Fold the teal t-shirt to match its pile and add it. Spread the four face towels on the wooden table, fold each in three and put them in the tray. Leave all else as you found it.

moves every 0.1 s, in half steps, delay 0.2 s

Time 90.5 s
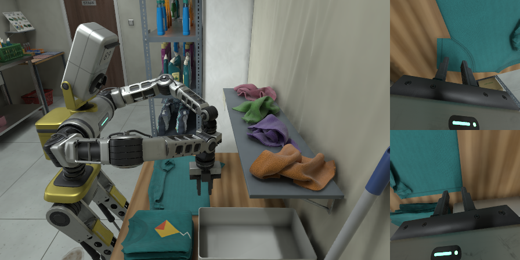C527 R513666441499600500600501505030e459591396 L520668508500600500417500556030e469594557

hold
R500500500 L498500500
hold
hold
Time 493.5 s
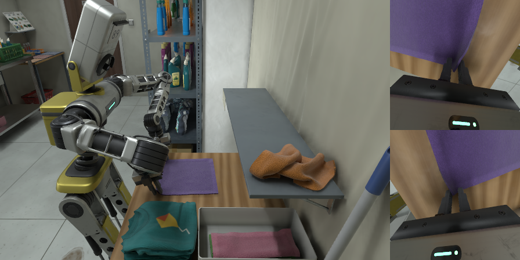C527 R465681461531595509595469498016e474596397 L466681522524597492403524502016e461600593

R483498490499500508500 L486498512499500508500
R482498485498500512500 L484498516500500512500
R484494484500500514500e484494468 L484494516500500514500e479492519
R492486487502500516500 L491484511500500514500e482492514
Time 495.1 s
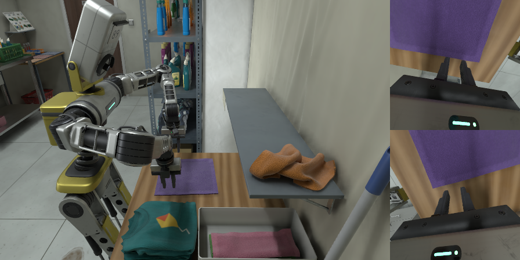C527 R479670458505599513600495498027e468583387 L480670525502600495400502502026e461590593

R556498507502500500504 L553500493e521494475
R558498508504500501500 L558500491502500500500e521502475
R559500508504500503500 L560500490502500500504e524504469
R561500510 L562500488504500501500
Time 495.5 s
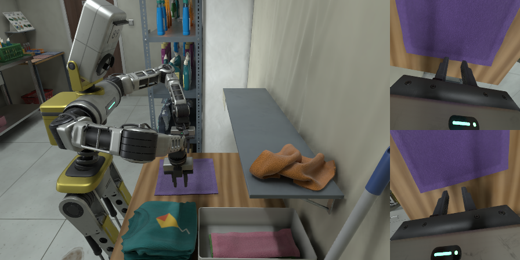C527 R489670459504599514600497498031e469583390 L490670523501600497400501502030e466589588

R563500510502500502504 L564500488
R561500510 L560500490502500500500
R555500509502500500500 L556500491
R545500508502500500500 L545500492502500500500
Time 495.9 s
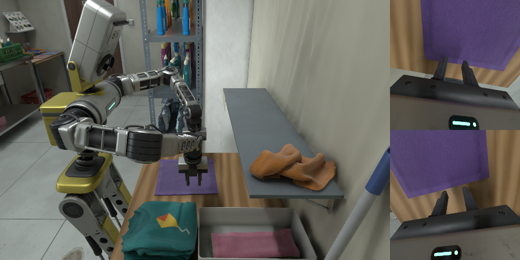C527 R504670461501599516600499498035e472586394 L505670520500600499400500502034e471590581

R536500505 L535500493502500500503
R520498503 L521500497
hold
R500500500 L500500500
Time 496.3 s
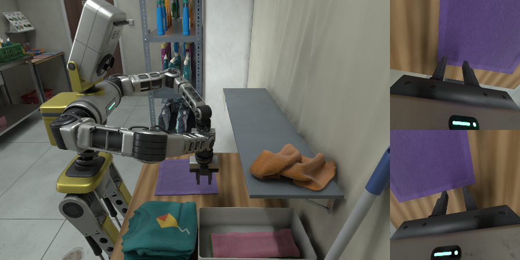C527 R513670463501599517600500498035e474588398 L514670518499600500400499502037e475591574

hold
hold
hold
R507502505 L505504505498500500500
R519506509500498502500 L513508512496498499497
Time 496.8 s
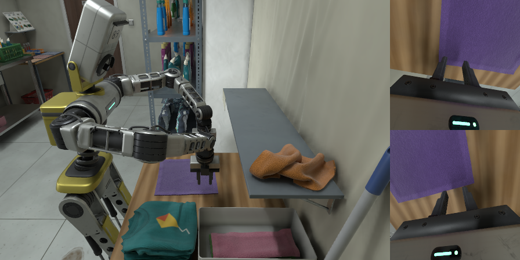C527 R513670463501599517600499498035e475589399 L514671518500600500400500502037e475591574

R528514516498496502500 L520514519492496499500
R534520519496496499500 L524520519490496501500
R530524516496496499500 L522526517492496501500
R525528511498496500500 L519526511492496499500
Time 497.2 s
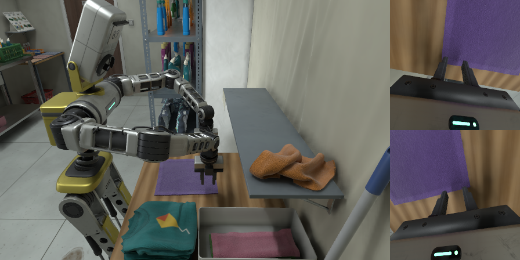C527 R518672465500599516600500500035e476591402 L517673521500600496400500500034e474593575

R513532506498496500500 L509528505492496499500
R508532503 L504530503494496499500
R502526500 L502526502
R500522500 L500520500
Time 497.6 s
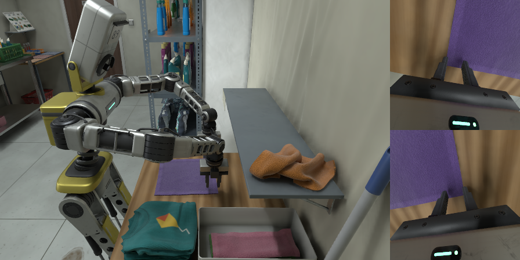C527 R522679467499599514600500503035e478596409 L520679523500600490400500497034e474597577

R500518500 L500516500
R500514500 L500514500
R500506500500498500497
R500504500500498500504 L500504500500500500495
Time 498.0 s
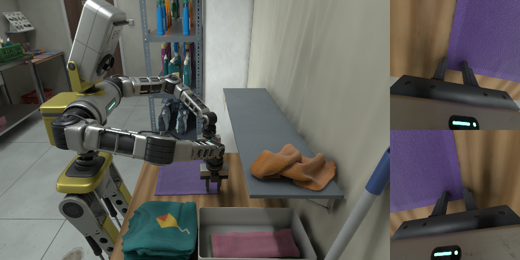C527 R522683467500599514600500503035e479599411 L520683524500599490400500497034e474600576

R500504500 L498504500
R498504500500500500496 L496504499500500500495
R496504499 L494504499
R494504499500500500496 L494504499500500502496
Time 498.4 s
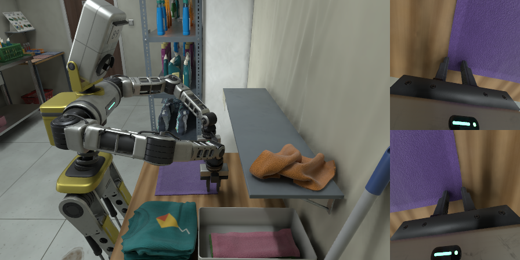C527 R522683467500599514600500504026e479599411 L520683523501599490400500497025e474600576

R494504499
R494504499500500500496 L496504499500500500496
L494504499
R494504499500500500495 L494504501500500500496
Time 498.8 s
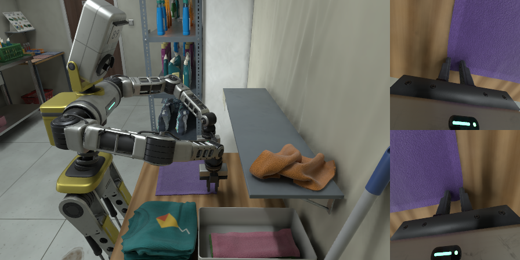C527 R521683467500599514600500504018e478599410 L520683523500599490400500497018e474600576

L494504501
R494504497500500500494 L494504501500500502493
R492504497500502502494 L492504501500500502493
R492506497 L492504501
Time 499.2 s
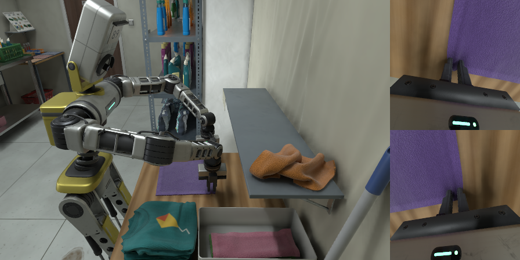C527 R521683467500599514600499504005e478598410 L519683523501599489400500497005e473600577

hold
hold
hold
R496496497498500498500 L496494501500500498500
R494486497499500496500 L494486501501500496500
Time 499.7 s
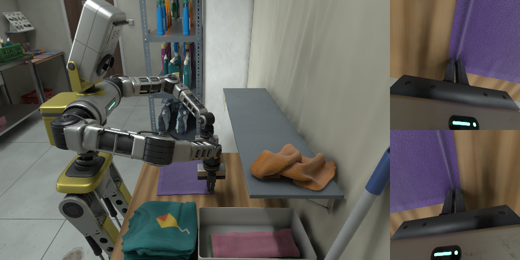C527 R520683467500599514600499503005e478598409 L518683523500599489400500497005e473600578

R494480499499500494500 L494480501501500494500
R492480499499500492500 L494478501501500492500e494476511
R490480499499500490500e498470488 L490482501501500490500e494478511
R486482498499500490500 L488482498501500490500
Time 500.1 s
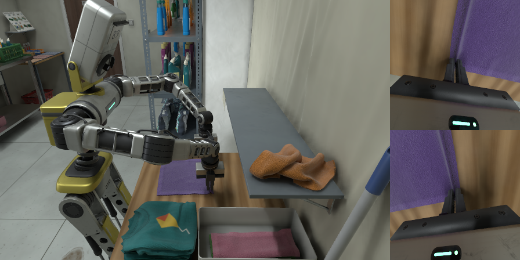C527 R519681467503599514600497503005e478596407 L517681523503599489400503497005e472598579

R484484498499500490500 L486484500501500490500
R482486500499500490500 L484486502501500490500
R482486500499502490500 L480486499502502488500
R480486499500502488500 L480486499502500488500
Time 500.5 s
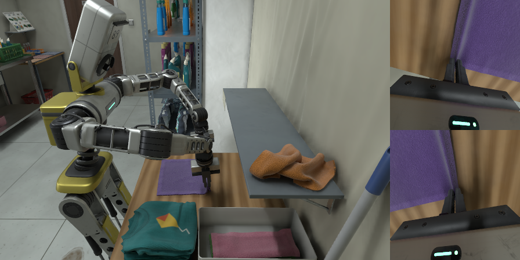C527 R516677467510599513599490503005e477590404 L515677523510599490400509497005e470594583

R476488499500500488500 L478490499502500488500
R476490499500500488500 L478492499502500488500
R476494499500500488500 L476492499502500488500
R474496499500500486500 L476494501502500486500
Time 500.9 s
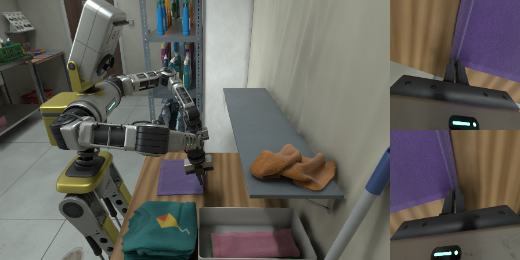C527 R511674467519597513598480502005e476586402 L510674523519598491402519497005e467592586

R474498499500500486500 L476496501502500486500
R474498499500502488500 L474498499502500488500
R474500499498502488500e500498500 L476502499502500488500
R476504499498500488500e501496504 L476504499502500486500
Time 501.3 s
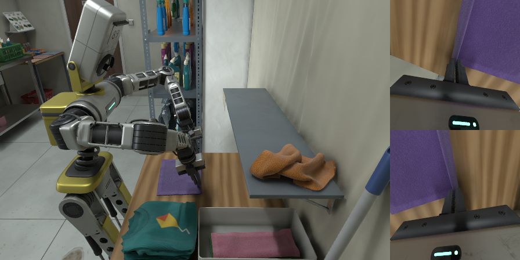C527 R506673467529595513595470502005e475584400 L505673523529595492404529497005e465592589

R478506499498500488500 L478506499502500486500
R478508499500500488500 L478508499502500488500
R478510497500500488500 L480508499499500490500
R482510498500502488500 L482510500499500490500
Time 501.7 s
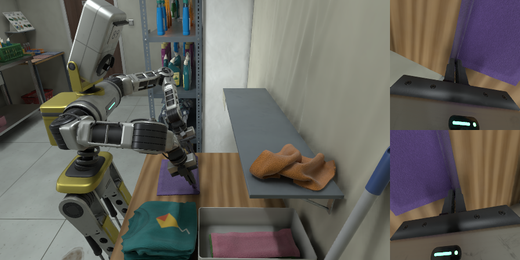C527 R501673467537592512593462502005e475583400 L500673523537592493407537498005e463594591

R484512500499502490500 L484514500501500490500e500514500
R486514500499500492500 L486514500501500490500e503510496
R488516498499500492500 L490514499501502490500
R490516501501500492500 L492516499501502492500
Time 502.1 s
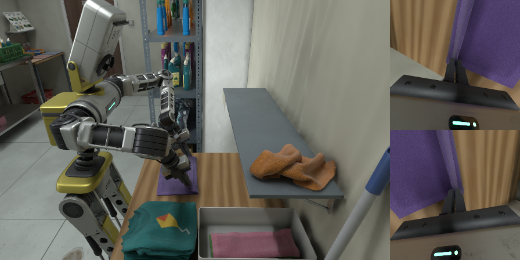C527 R496675466546588511588453501005e475588400 L495675523546589493411546498005e462597592

R494518501501500492500 L494518499501500492500
R496516499499500494500 L496516499
R498510500499500496500 L498510500501500496500
hold
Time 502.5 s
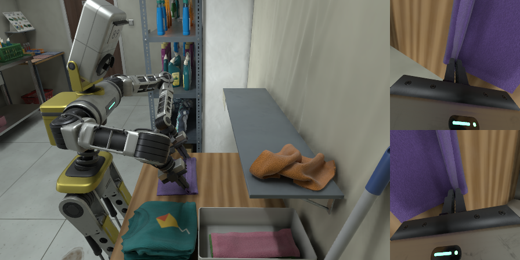C527 R494679466551585511586448501005e476592401 L494679522551585493414552499005e463600591

hold
hold
R500502500501500504511 L500502502499500504511
R500502500501500508500 L500504502499500508500
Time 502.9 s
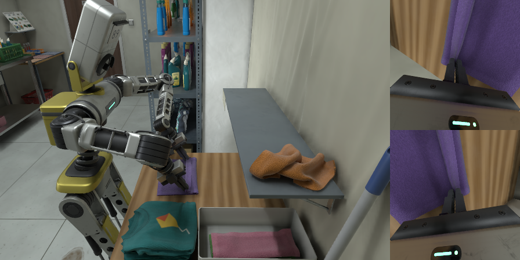C527 R494680466553584511585447502005e476594401 L493680522553585494415553499005e463602591

R496502499 L496502501
R490500501 L488500500
R480500499 L480498499
R474498501 L474498501
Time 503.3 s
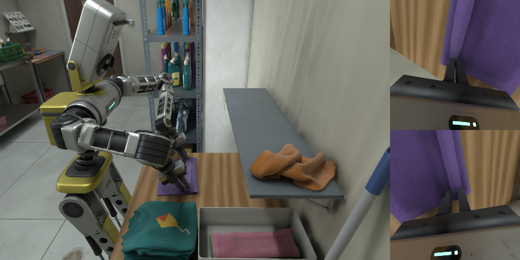C527 R494680466550586511586450502016e476593401 L493680522550586493413550498015e462601591

R472498500e503500508 L472498500
R471498502 L474500501
R478500501 L478500501
R484500500 L484498500
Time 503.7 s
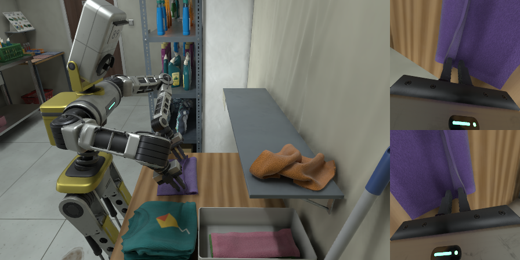C527 R489680466550586511586450501016e476594401 L489680523550586493413550499016e461602592

R492496499499500504500 L490496499501500504500
R496492499499500508503 L496492499501500508503
R496488499501500510500 L496488499500500512500e504476503
R492486499500500514500 L494484499498500514500e502472500
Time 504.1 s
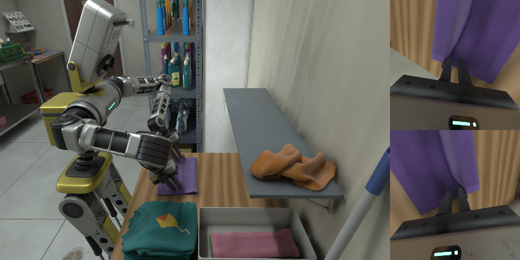C527 R485680466550586511587450502016e476594402 L484680523550587493413550499016e461603592

R490482499500500516500 L490484497498500516500e499476504
R488482500500500518504 L490484497500500518504
R488486500502500518500 L488486498500500518500
R488488498502500518503 L488486498500500518503
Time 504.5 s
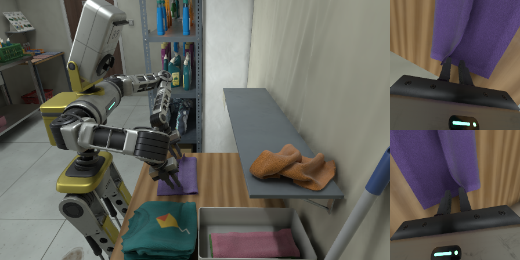C527 R484677466542590511591458502019e475589400 L483677522542591493409542498019e461598593

R486490498500500518500 L486490498499500520500
R484492500500500518500 L486492498498500518500
R484494500502500518500 L484494498498500518500
R482496500501498520505 L482494498498500518505
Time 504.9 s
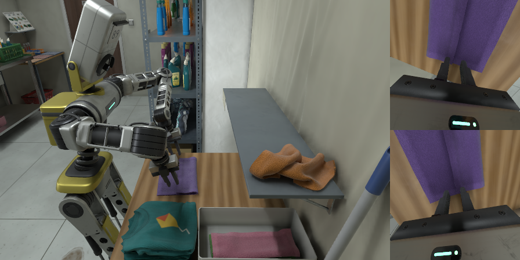C527 R481674466527595511596472502026e474585398 L480674522527596493404527498026e461594593

R482496500501498520500 L480496497498500518500
R480496499502498518500 L480496499498498518500
R480496499500498516500 L480496499498498518500
R482498500500500514503 L480498499498500516503
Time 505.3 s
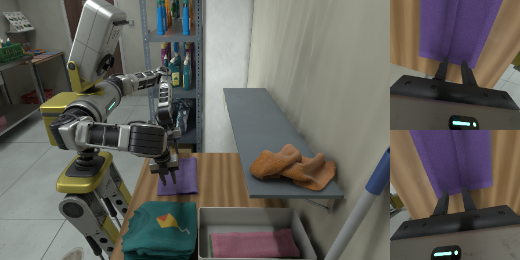C527 R477673466515598512599485502031e473583396 L477672521515598491401515498031e461593593

R486500500500500512500 L484500500498500512500
R488500500501500510500 L488500500499500508500
L492500501499500506500
hold
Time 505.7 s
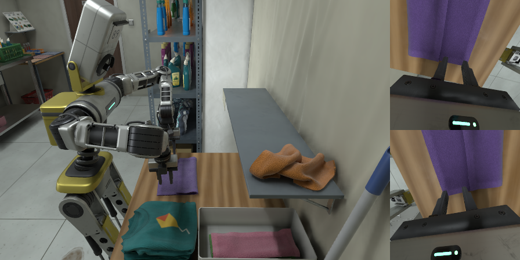C527 R473672466502599513600497503034e473583395 L472672521502599489400502497034e460592594

L500500500
hold
R498502500
R494506499e501496504 L494506501
R490512499 L488512500e502500498
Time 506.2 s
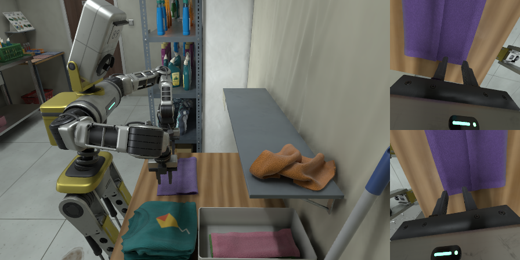C527 R472672466500599513600500503034e473584395 L471672521500599489400499497034e460592594

R486520498 L482520502
R482528498 L480526501
R486532498 L484532502
R494532499 L492532501
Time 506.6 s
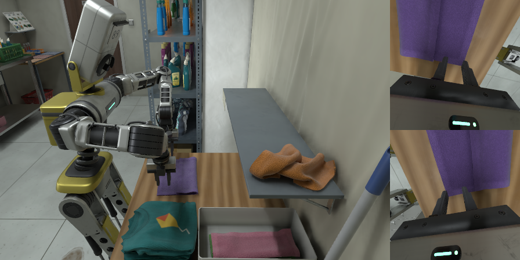C527 R471674466500599513600500503034e473584396 L469674522500599489400499497034e460593594

R500526500 L498526500
R500520500 L500520500
R498516500 L500516500
R500512500 L500514500
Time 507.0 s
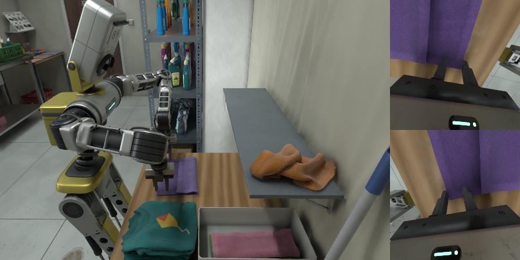C527 R468681466500599513600500503034e474589397 L466681522500599489400499497034e460597593

R502506498
R500504498500500500495 L500502500500500500496
R502504498 L502502500
R504504499500500500496 L504502501500500500495
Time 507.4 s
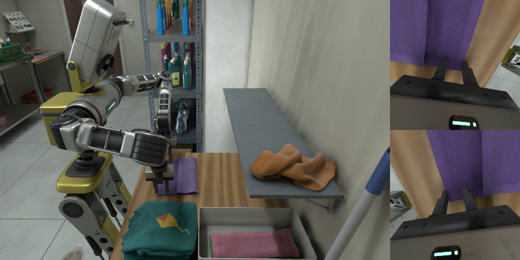C527 R468683466500599513600500503034e474591397 L466683522500599489400500497034e461598593

L504502499
R504504501500500500496 L504502499500500500497
R506504499 L506502501
R506504499500500500496 L506502501500500500495
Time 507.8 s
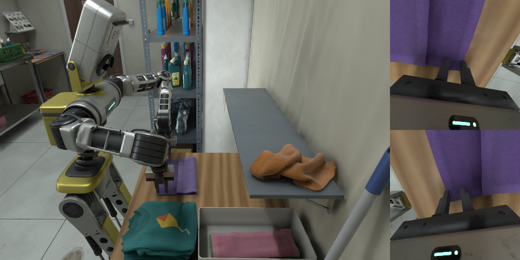C527 R469683466500599513600499503025e474591397 L467683522500599489400500497025e461598593

R508504499 L506502501
R506504499500500500496 L504502501500500500496
R508504499 L506502501
R508504499500500500493 L506502501500500500493
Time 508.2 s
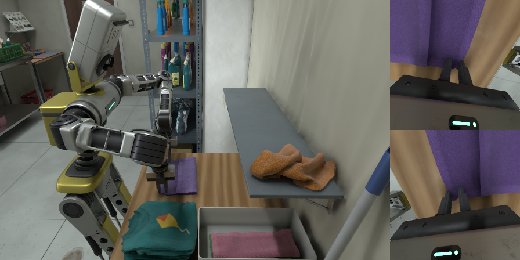C527 R469683466500599513600499503017e474591397 L468683522500599489400500497017e461598593

R508504499500500500493 L508502501500500500493
R508504501 L508502501
hold
L504502501
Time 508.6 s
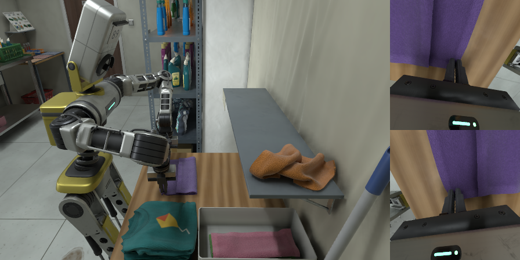C527 R470683466500599514600500503005e474591397 L469683522500599489400500497004e461598593

hold
hold
R504494499500500502500 L504492501502500502500
R506484499499500504500 L504482499501500504500
R508478499499500506500 L506478499501500506500
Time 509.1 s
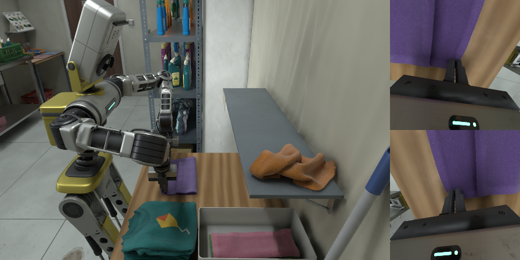C527 R471683466500599514600500503005e474590397 L469683522500599489400500497004e461598593

R508478501499502508500 L508478501501500506500
R510478501501502508500e498482500 L512478502501500508500e504480497
R514480500501500508500 L516480502501500508500
R518482498499500510500 L516482500501500508500
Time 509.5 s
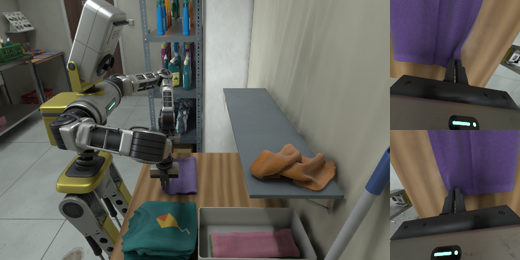C527 R472679466496599513600504503005e474588397 L470679522496599490400496497004e462596592

R518482500499500510500 L518482500503502510500
R520482503501500510500 L520484501503502510500
R522484501501500510500 L524484499501500510500
R524486501500500512500 L524486499501500510500
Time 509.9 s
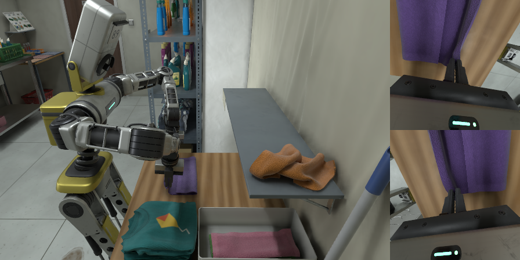C527 R476675466489599513599511503005e473585396 L474675522489599491401489498004e463592591

R526488499498500512500 L526488501503502510500
R526492499498500512500 L526492501503502510500
R526494501500500512500 L526494501502500512500
R526496501500500512500 L526496499500500512500
